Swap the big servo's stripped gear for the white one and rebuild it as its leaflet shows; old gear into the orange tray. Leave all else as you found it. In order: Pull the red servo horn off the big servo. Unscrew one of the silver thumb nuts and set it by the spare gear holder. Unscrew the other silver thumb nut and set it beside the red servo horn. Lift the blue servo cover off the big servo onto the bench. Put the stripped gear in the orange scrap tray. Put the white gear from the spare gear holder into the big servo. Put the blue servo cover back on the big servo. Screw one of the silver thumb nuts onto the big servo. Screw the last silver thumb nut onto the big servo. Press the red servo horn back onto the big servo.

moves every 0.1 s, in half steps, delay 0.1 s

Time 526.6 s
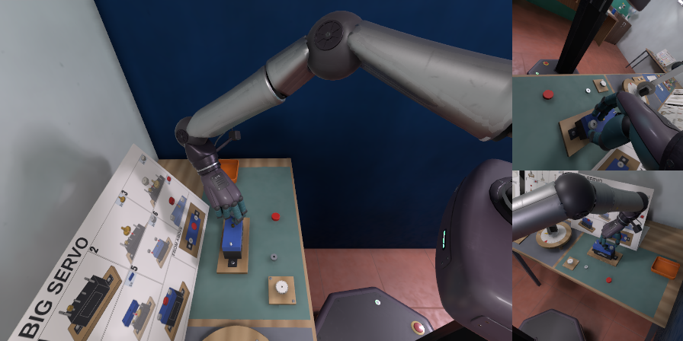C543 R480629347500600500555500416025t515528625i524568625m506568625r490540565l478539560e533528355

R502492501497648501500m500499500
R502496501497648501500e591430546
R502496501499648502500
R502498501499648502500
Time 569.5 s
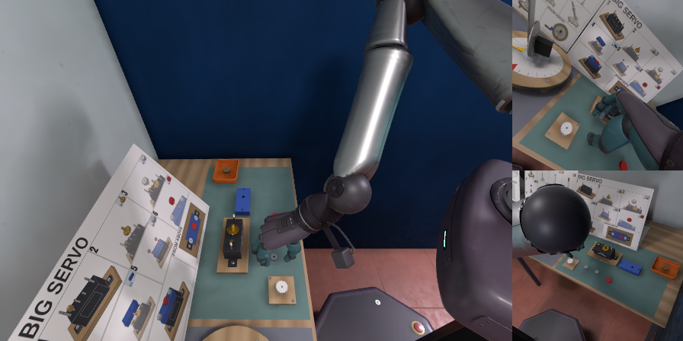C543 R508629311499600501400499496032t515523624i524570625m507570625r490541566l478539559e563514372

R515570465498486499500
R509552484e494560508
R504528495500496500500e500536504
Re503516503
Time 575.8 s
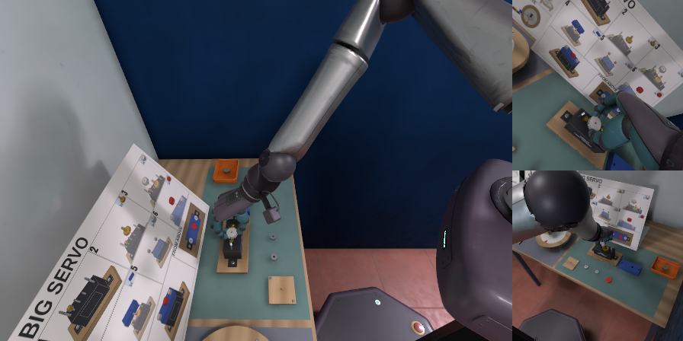C543 R480633334500600500401500488020t515530624i524566625m507564625r490543556l478542551e555512367

R500512500
hold
hold
hold
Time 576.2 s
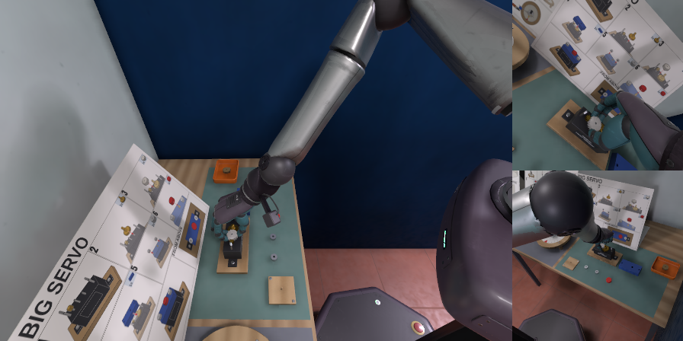C543 R480635334500600500401500488020t515530624i524565625m507564625r490543556l478542551e555514368

Rt500508498i499496499m500496499
Rt500501500i500500501m500500501
Rt500498500i500502500m500502500
Rt500496500i500504500m500504500
Rt500490499i500511499m500511499r500499502l500499501
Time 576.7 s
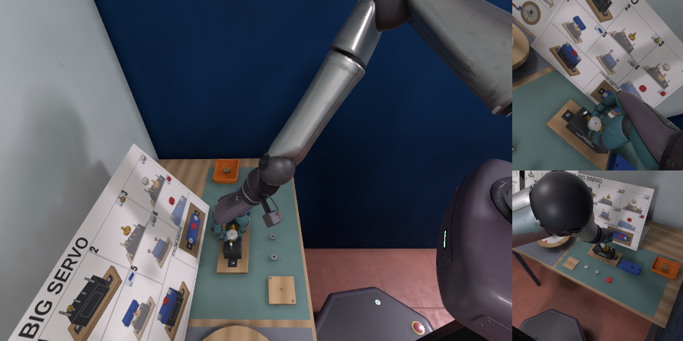C543 R480635334500600500401500488023t515528625i524566626m507565626r490543556l478542551e555514368

R503498499t500481500i500518500m500519500r501497503l501498505
Rt500485500i500513500m500515500r500498506l500499504
Rt500491500l501498504
Rr500500503l500499504
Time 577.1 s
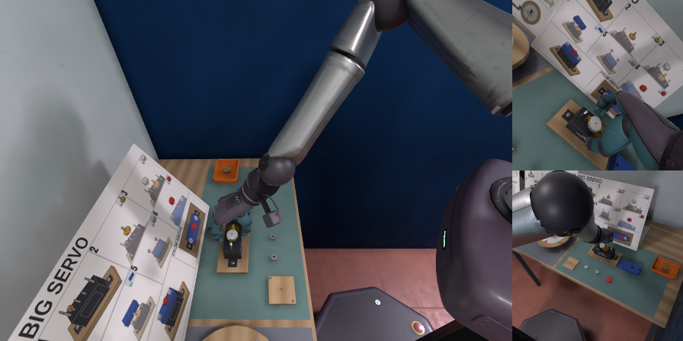C543 R480635334500600500401500488055t515512624i524582625m507582625r490540559l478540554e555514368

Rr500500502l501499504
Rr500500502
Rr500500502
Rr500500502l500500501
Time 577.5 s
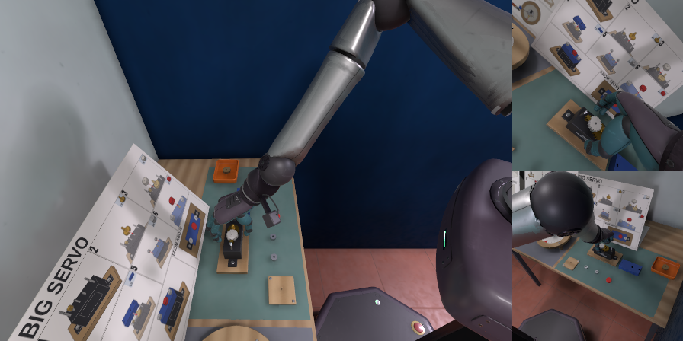C543 R480635334500600500401500488059t515510624i524583625m507583625r490540564l479539559e555514368

Rr500500502
R502492501
R502478501
R503458508
R505440524500504500500
R508436553500506500500
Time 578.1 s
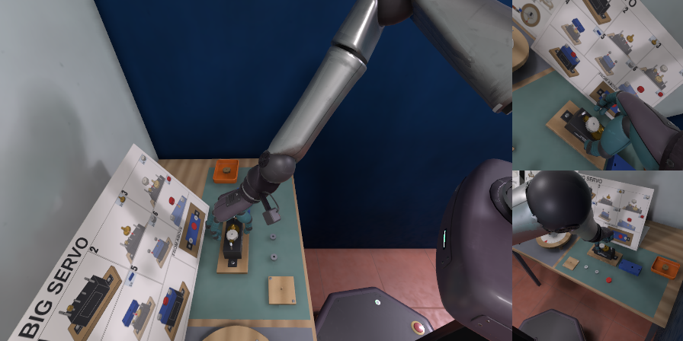C543 R480632334500600500401500488059t515510624i524583625m507583625r490540566l478539560e555511367

R513446586500508500500
R517464612500508500500
R518482625500508500500
R519506628500508500500
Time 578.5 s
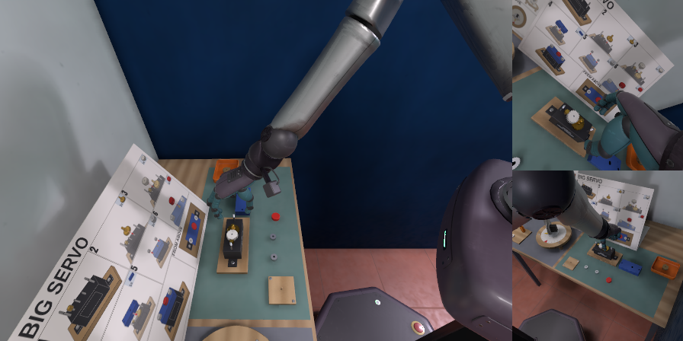C543 R482623346500600500400500492059t515510624i524583625m507584625r490540566l478539560e561501366

R517530623499508502500
R516560605500510500500
R512582579500510500500
R509590550500508500500
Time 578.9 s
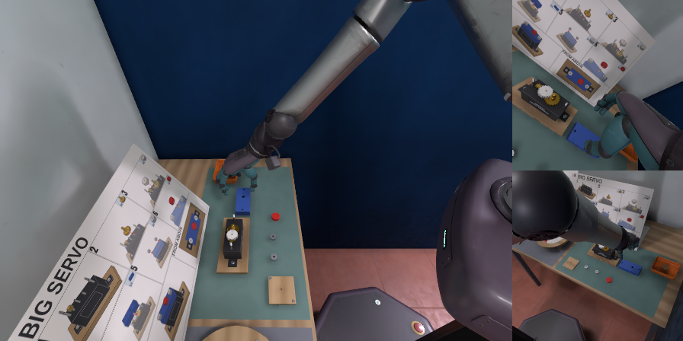C543 R484627367499600500400499497059t515510624i524583625m507584625r490540566l478539560e567506371

R506580527502506501500
R504554511
R501528503
hold
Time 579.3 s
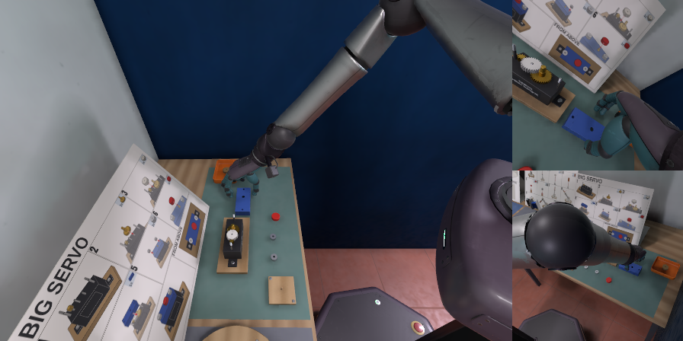C543 R485641374500600500400500501059t515510624i524583625m507584625r490540566l478539560e567519375

hold
hold
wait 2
R503508497
R503518497
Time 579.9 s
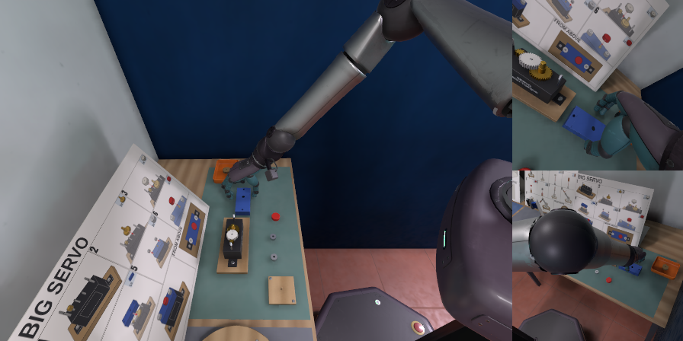C543 R485642374499600500400499501059t515510624i524583625m507584625r490540566l478539560e567521376

R503524497
R501526498
R501524498
R501522498
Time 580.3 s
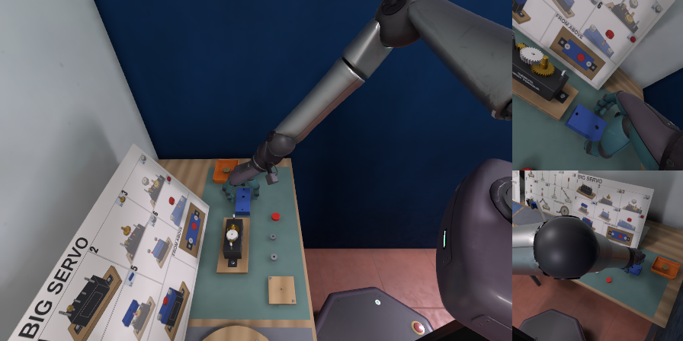C543 R485646374499600500400499501059t515510624i524583625m507584625r490540566l478539560e567524376

R503514499
hold
hold
hold
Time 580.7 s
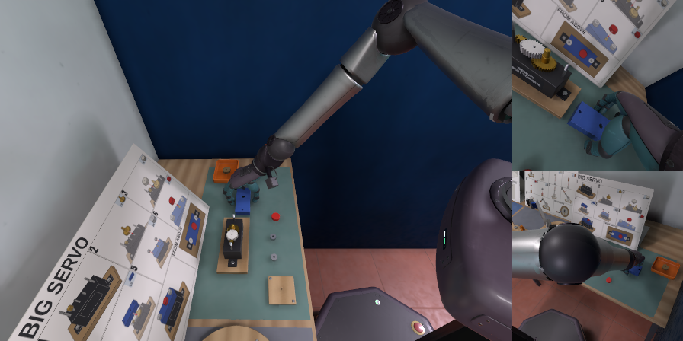C543 R485649374499600500400499501059t515510624i524583625m507584625r490540566l478539560e567528377

Rt500506500i500495500m500495500
hold
Ri500495500m500495500
Rt500504500i500495500m500495500
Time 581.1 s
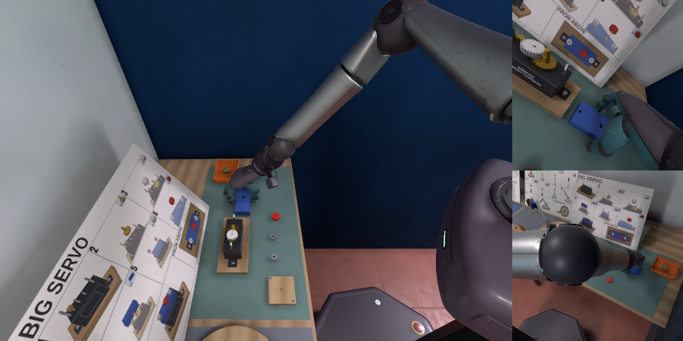C543 R485649374499600500400499501050t515514624i524579625m507579625r490540566l478539560e567528377

Rt500504500i500495500m500495500
Ri500495500m500495500
Rt500499500i499500500m500495500
Rt501507499i499497499m500497499r500500499
Rt501516498i499493499m499494498r500500497l501501498
